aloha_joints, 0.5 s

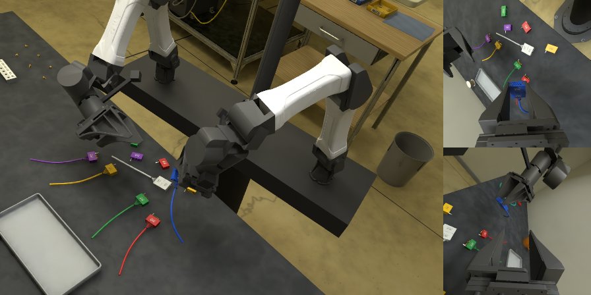R joints 7 21 124 -30 24 105, 438 -76 1004, 25 95 -18, 64 -2 77, 50. L joints 23 18 92 49 68 63, 402 48 972, 16 -47 -87, -54 69 -48, 31. Camera 922 369 1659, -65 -30 -70, -57 80 19
[0.397, 0.318, 1.608, 0.848, 1.188, 1.096, 0.42, 0.130, 0.369, 2.166, -0.518, 0.425, 1.835, 0.67]

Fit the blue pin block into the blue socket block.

[0.530, 0.385, 1.472, 1.029, 1.530, 1.088, 0.35, 0.130, 0.369, 2.166, -0.518, 0.425, 1.835, 0.67]
